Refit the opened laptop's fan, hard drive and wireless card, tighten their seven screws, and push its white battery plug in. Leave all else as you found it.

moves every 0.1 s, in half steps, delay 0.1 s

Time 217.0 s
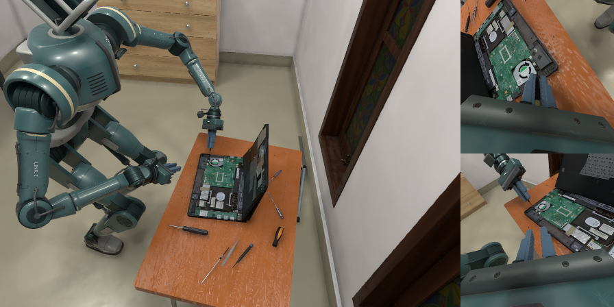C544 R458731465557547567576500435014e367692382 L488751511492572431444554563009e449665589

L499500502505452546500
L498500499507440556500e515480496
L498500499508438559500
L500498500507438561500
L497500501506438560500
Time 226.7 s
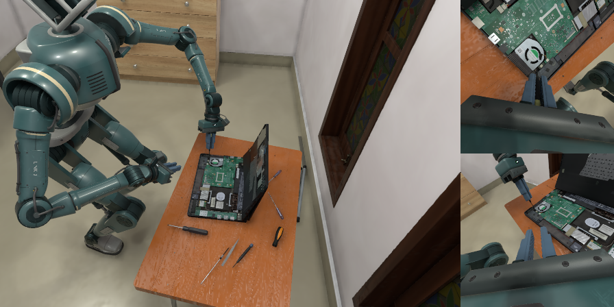C544 R458730465557547567576500435014e367691382 L488748506495591458415474454009e458656583

hold
hold
L499498497509462513500
L500496496518426528500
L499494493522408534500
L499494493523404532500
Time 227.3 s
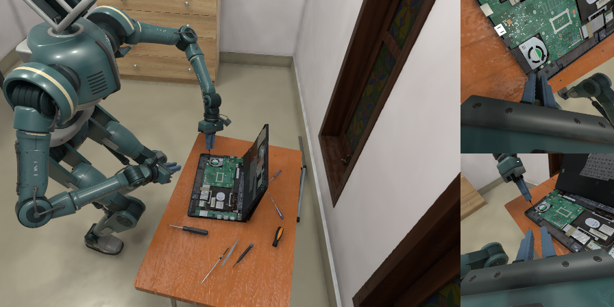C544 R458730465557547567576500435014e367691382 L488747506496593464439469427009e460655580

L499494493522398530500
L499494493521396525500
L501496494522392523500e514498474
L502496492521390521500
L502498492521386516500e515502467
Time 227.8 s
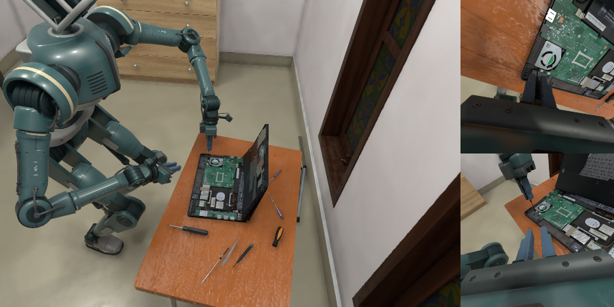C544 R458730465557547567576500435014e367691382 L487746504498598481530483406009e463654574

L500500491521386512500e513504466
L502500492520384509500e511508466
L502500492520384505500e509512467
L501500494517406501500e506510472
L500500496509450500500
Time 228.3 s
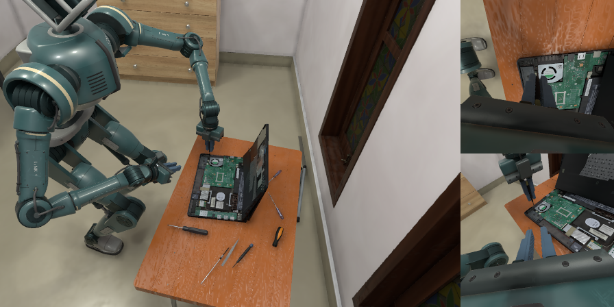C544 R458730465557547567576500435014e367692382 L488746502499600499597500476009e466656565

hold
L499500502500498500500
hold
hold
hold
Le504492495
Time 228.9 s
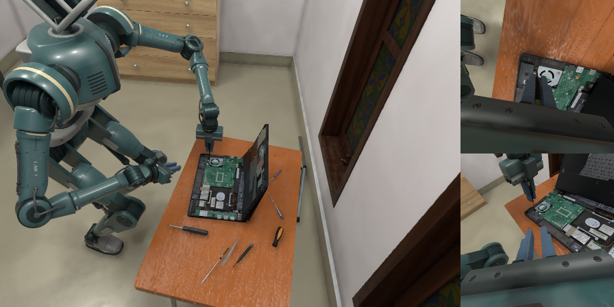C544 R458730465557547567576500435014e367691382 L487746502499600501599501489009e466656565

Le512474488
L501500498e520456481
Le520454476
Le518452475
Le517456468
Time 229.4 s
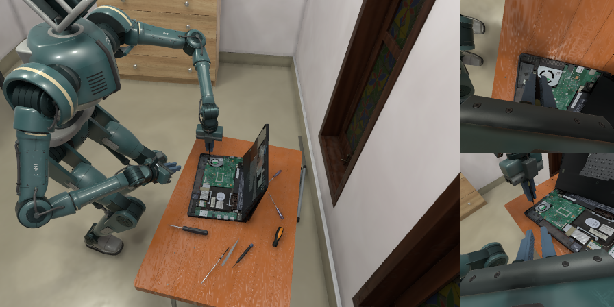C544 R458730465557547567576500435014e367691382 L488746501500600501599500489009e470647560

Le515454467
L500498500e512458470
Le507476481
hold
hold
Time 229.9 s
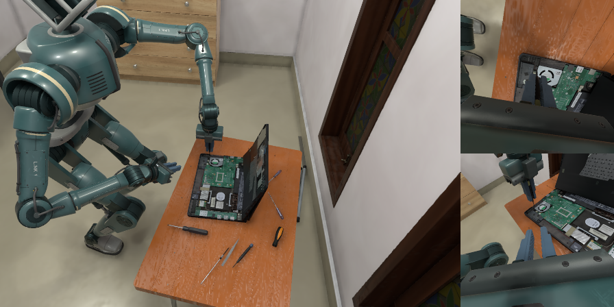C544 R458730465557547567576500435014e367691382 L487746502499600501599501489009e473639554

L500500500500502500500
L500502500500520500500e497510512
L499504502499544502500e493526521
L497504503499572502500e493526521
L498504504500592500500
L497506501500588500500
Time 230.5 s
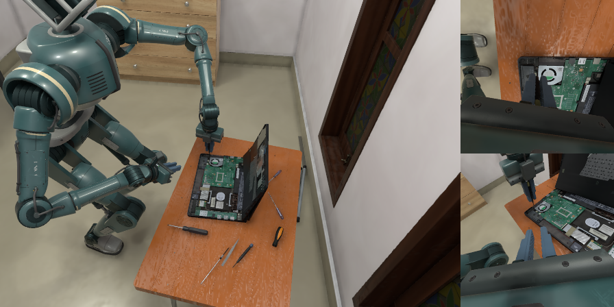C544 R458730465557547567576500435014e367692382 L487746502499600501588501452009e471643557

L500506500500566500500e498506505
L500504500499538502500
Le495512511
L500500500500502500500
hold
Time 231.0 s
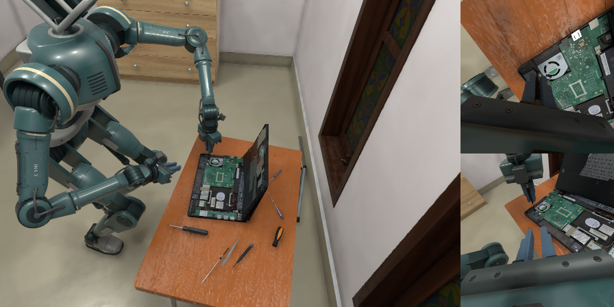C544 R458730465557547567576500435014e367691382 L487747502499600500562501421009e471645558

hold
hold
L498502499
hold
hold
L500502500
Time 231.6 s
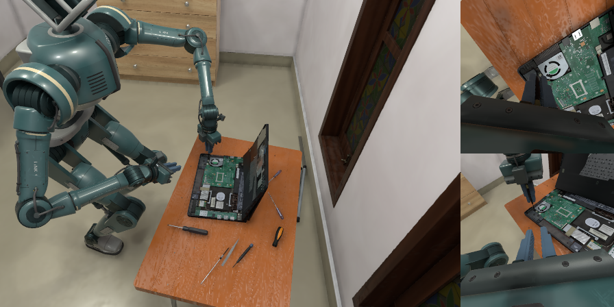C544 R458730465557547567576500435014e367691382 L487748502499600501562501421009e471646558

hold
hold
hold
L502498501
hold
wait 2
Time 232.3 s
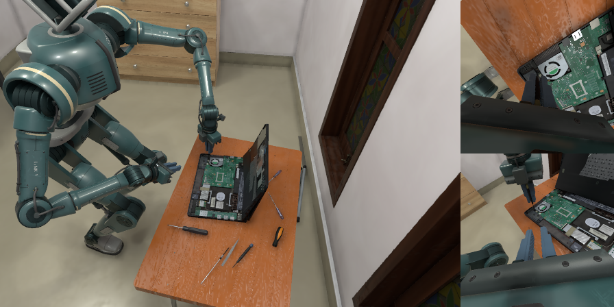C544 R458730465557547567576500435014e367691382 L487748502499600501562501421009e471646558

hold
hold
R500502500 L500502500
R500504500 L500504500
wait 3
L500500500500510500500
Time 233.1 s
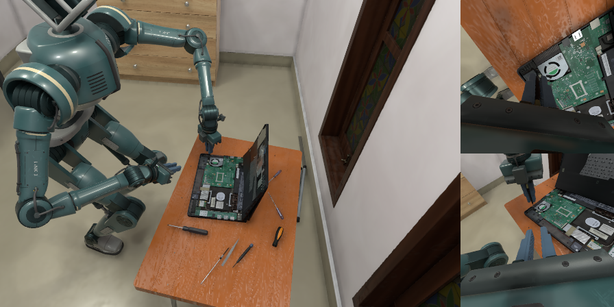C544 R458730465557547567576500435014e367692382 L487748502499600501562501421009e471646558

L500502500500520500500
L500502500500528500500
L500502500500532500500
L500502500500540500500
L500502500500546500500
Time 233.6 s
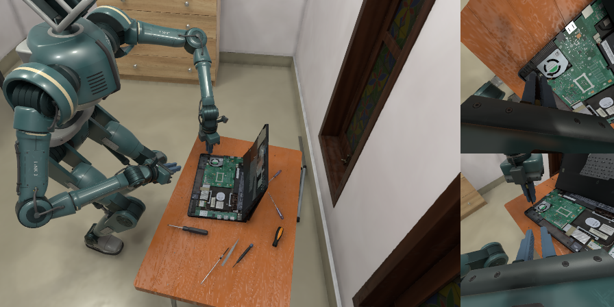C544 R458730465557547567576500435014e367692382 L487748502499600501540501408009e471646558

L499502502499552502500
L499502502499556502500
L499502502500556500500
L500502500500558500500
L500502500502552501500
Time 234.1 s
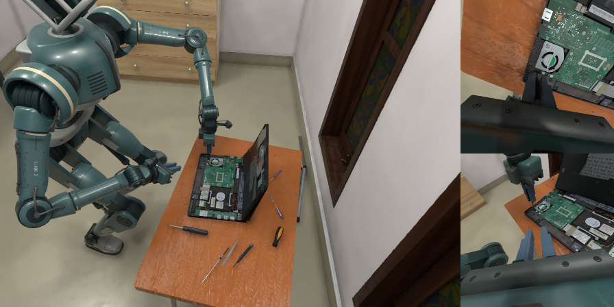C544 R458730465557547567576500435014e367692382 L487748502500600500491500400009e471645558

L500502500502544501500
L500502500500526500500
hold
hold
L500502500500520500500
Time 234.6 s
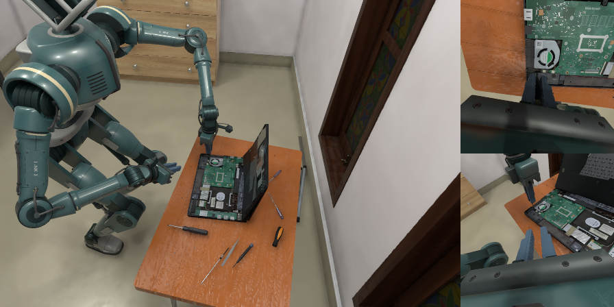C544 R458730465557547567576500435014e367692382 L487748502499600501471501404009e471645557

L500502500499540502500
L500502500499554502500
L500502500500564500500
L500502500500574500500e498508505
L499502502500584500500
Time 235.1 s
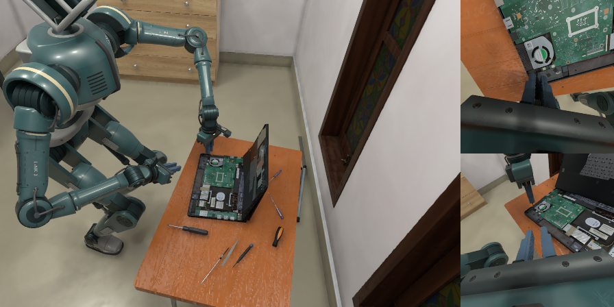C544 R458730465557547567576500435014e367692382 L487748502499600501428500431009e471645558

L499502502499592502500
L501502503501602503500
L502502501501610503500
L502504501500614500500
L500504500500616500500
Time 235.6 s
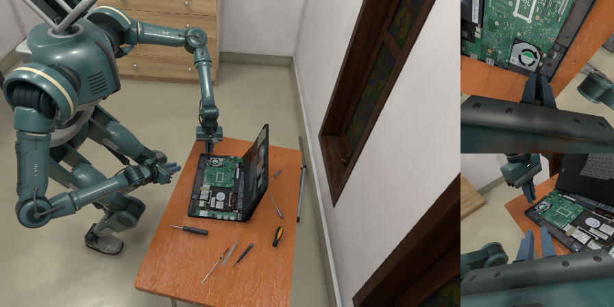C544 R458730465557547567576500435014e367692382 L487748502499600500401499516009e471645557

L500502500500616500500e498508504
L500502500499616502500
L502502501499616502500
L502502501501616503500
L500502500502616501500
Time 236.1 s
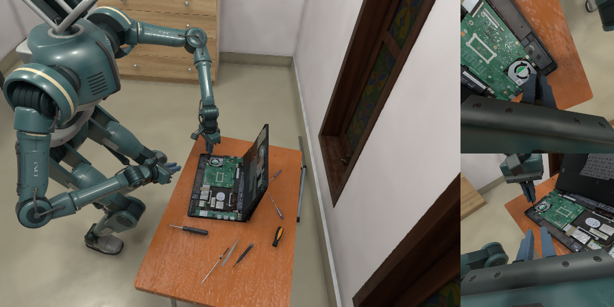C544 R458730465557547567576500435014e367692382 L487748502499600501464499593009e471645558

L500502500500616500500
L500502500499614502500
L500502500499610502500e498510505
L500502500499604502500
L500502500500594500500
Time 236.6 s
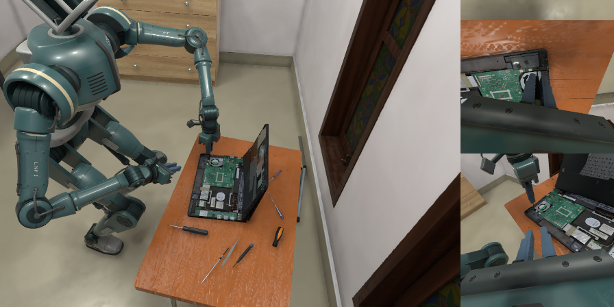C544 R458730465557547567576500435014e367692382 L487748502499600500560500580009e471646558

L500502500502582501500
L500500500502550501500
L499498502500518500500
L500494500
L500492500
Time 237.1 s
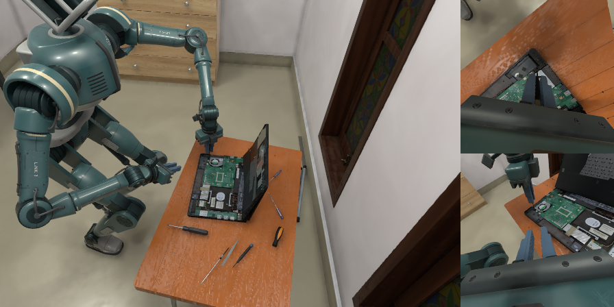C544 R458730465557547567576500435014e367692382 L487748502499600501586500551009e471645558

L503494499
hold
hold
hold
L500500500500452500500
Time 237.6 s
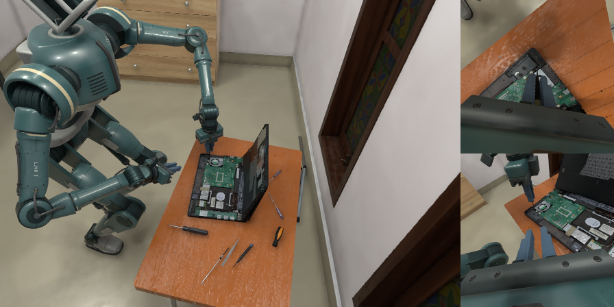C544 R458730465557547567576500435014e367692382 L487747502499600501586500552009e471644558

L500502500500404500500
L499504502501380498500
L499502502501378498500e498504505
L500500500501378498500
L499500502501380498500
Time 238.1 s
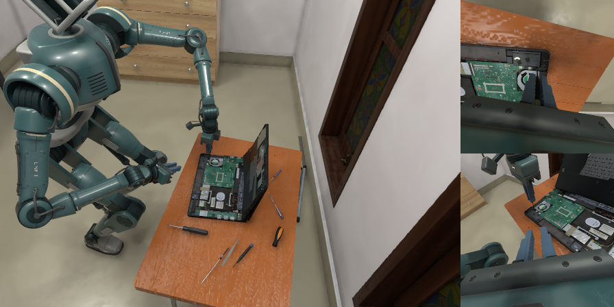C544 R458730465557547567576500435014e367692382 L487747502499600501504499600009e471646559

L499502502501380498500
L497500501499378497500
L499500502499378497500e497506507
L497500501501378498500
L497500501501378498500
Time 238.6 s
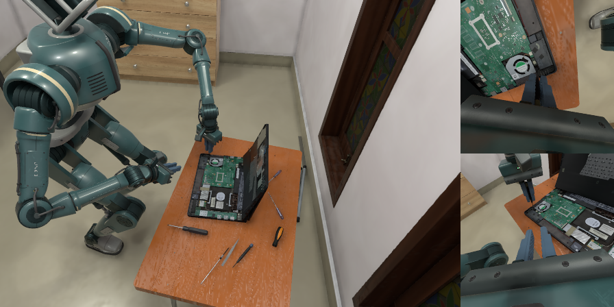C544 R458730465557547567576500435014e367692382 L487747502499600501413499550009e469649561

L497500501501378498500
L498500499499378497500
L498500499501380498500e496510505
L498500499501380498500
L499500497501378498500
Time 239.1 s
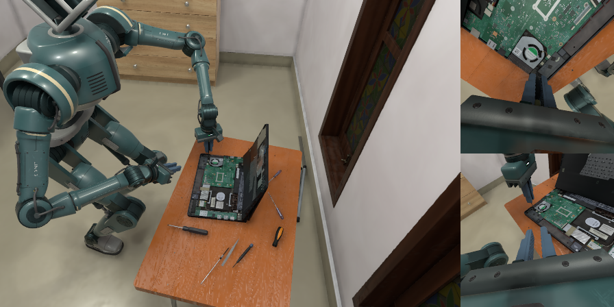C544 R458730465557547567576500435014e367692382 L486747502499600501416500446009e468652563

L498500499501378498500
L499500497499378497500e496510505
L499500497499380497500
L501500498501378498500
L501500498500378500500
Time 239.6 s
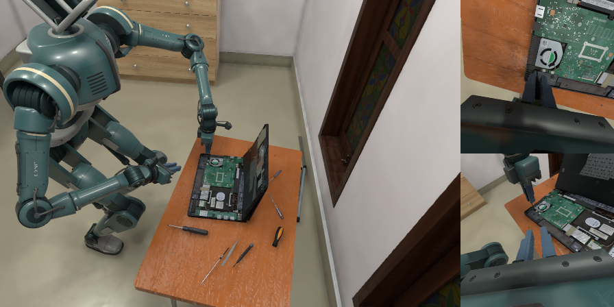C544 R458730465557547567576500435014e367692382 L486747502499600501511501401009e466656564

L501500498501378498500
L503502499501378498500e495512502
L503504499501378498500
L503504499501380498500
L501504498501396498500
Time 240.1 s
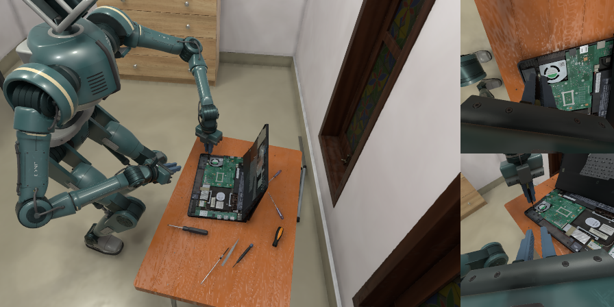C544 R458730465557547567576500435014e367692382 L487748501499600501593501464009e464660565

L500506500500478500500
L497508501499564502500
L497508501499614502500e510484493
L497508501499624502500e511478494
L497508503499626502500
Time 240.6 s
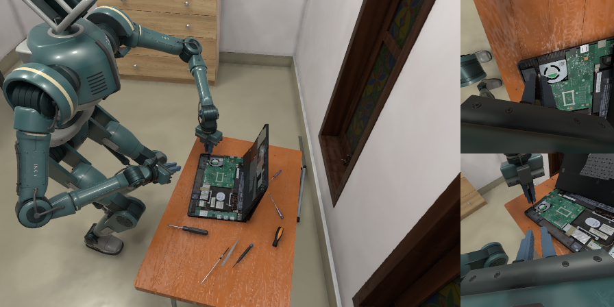C544 R458730465557547567576500435014e367692382 L486748501499600501569501427009e465658564

L498508504499626502500
L498508504499628502500
L498508504499628502500
L498508504499628502500
L499508502499626502500e509482491
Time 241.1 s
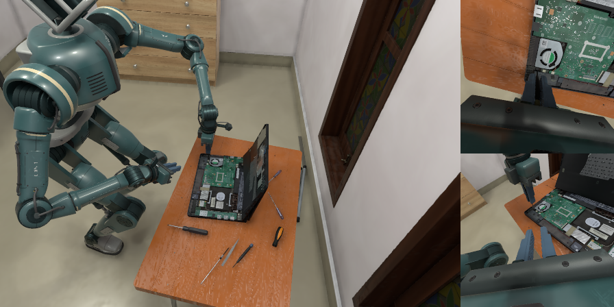C544 R458730465557547567576500435014e367692382 L486748502499600501465500406009e467655564

L499508502499626502500
L499508502499626502500
L499508502499628502500
L499508502499628502500
L500508500499628502500
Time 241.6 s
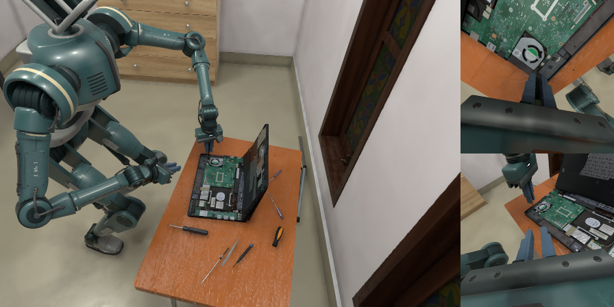C544 R458730465557547567576500435014e367692382 L487748503500600501400500490009e469651562

L500508500498626504500e506490487
L500508500498628504500e506488487
L500508500499626502500
L498508499499628502500
L498508499501628503500
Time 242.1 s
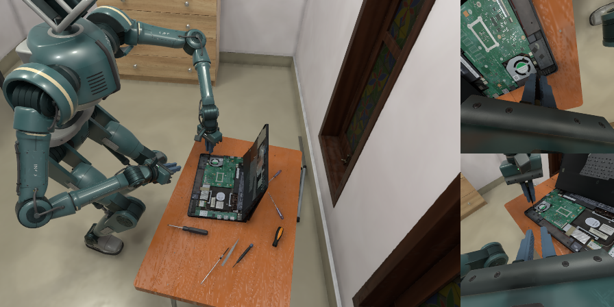C544 R458730465557547567576500435014e367692382 L487748502500600500447499585009e470648560

L498508499501628503500
L498508499501626503500
L498508499501626503500
L496508500499628502500
L496508500499626502500e504490491
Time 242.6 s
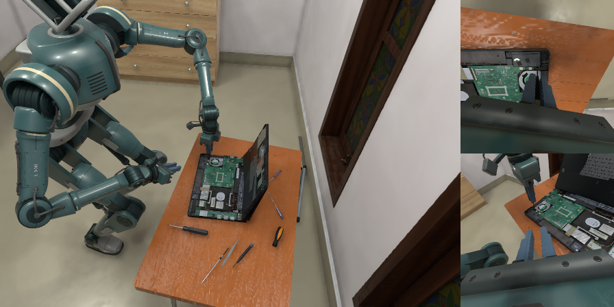C544 R458730465557547567576500435014e367692382 L487748502500600501553500585009e471646558

L497508501501618503500
L497502501501578503500
L497496501
L497494501500508500500
hold
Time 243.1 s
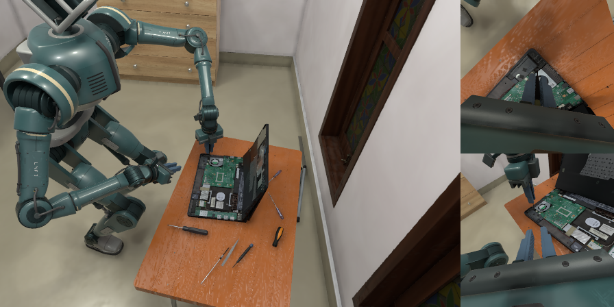C544 R458730465557547567576500435014e367692382 L487748502499600501590500543009e471644557

hold
hold
L504500502500450500500
L504498502501400498500
L503500503501380498500
L501500503501378498500e498504505
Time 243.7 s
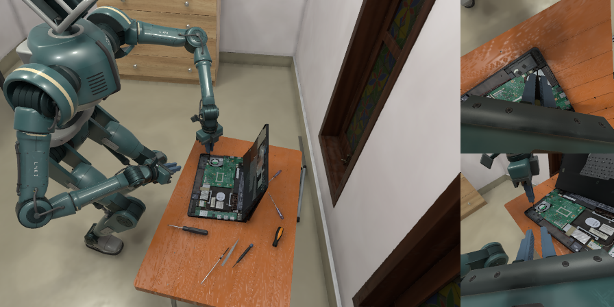C544 R458730465557547567576500435014e367692382 L487747502499600501562500578009e471645558

L501500503501376498500
L500500500499376497500
L499500502499376497500
L497500503500378500500e498508505
L497500501500376500500
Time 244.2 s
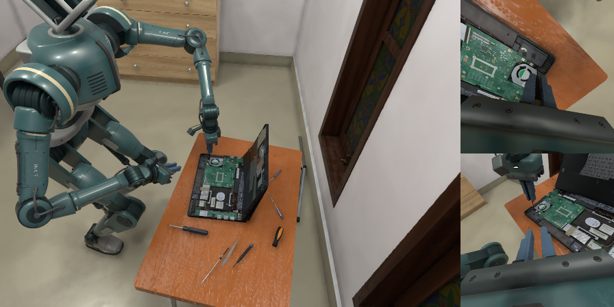C544 R458730465557547567576500435014e367692382 L487747502499600501458499591009e470647560

L499500502501376498500
L499500502501376498500
L497500501501376498500e498508505
L498502499501378498500
L498500499501378498500
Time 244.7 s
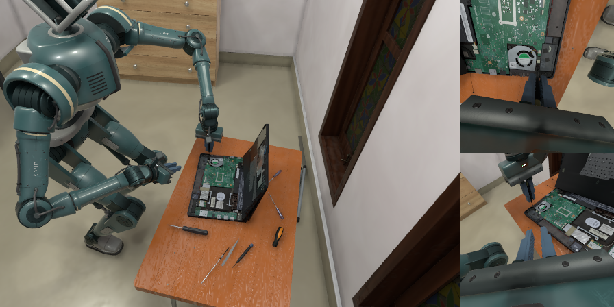C544 R458730465557547567576500435014e367692382 L487747503499600501400499502009e469650562

L498500499501376498500
L498500499501376498500
L499500497501378498500e497510503
L499500497501376498500
L499500497501376498500
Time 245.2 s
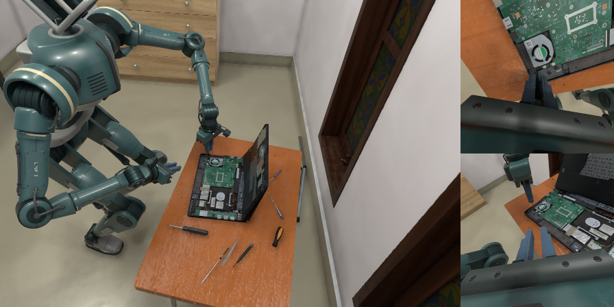C544 R458730465557547567576500435014e367692382 L487747502499600501454500411009e468653563

L501500498501376498500
L501500498501378498500e495512502
L501500498501376498500
L501502498501376498500
L500504500501376498500
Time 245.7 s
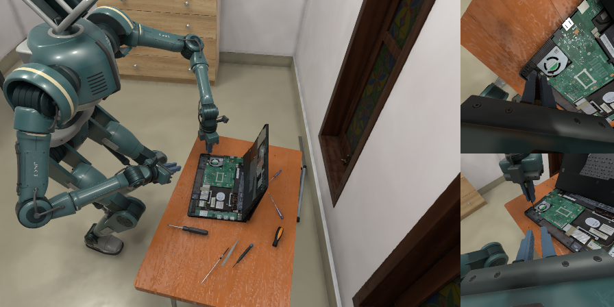C544 R458730465557547567576500435014e367692382 L487747502499600501559501419009e466657565

L503504499501376498500e493518501
L502506501501394498500
L500508500500476500500
L498508499499564502500
L497506501499614502500e510484493
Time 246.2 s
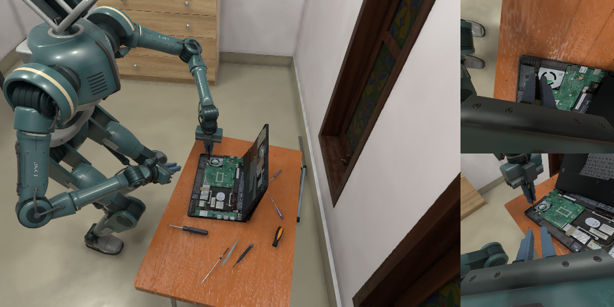C544 R458730465557547567576500435014e367692382 L487748502499600501596501473009e465660565

L497506501499626502500
L497506501499626502500
L497506501499626502500
L497506503499626502500e508484493
L497506503499626502500
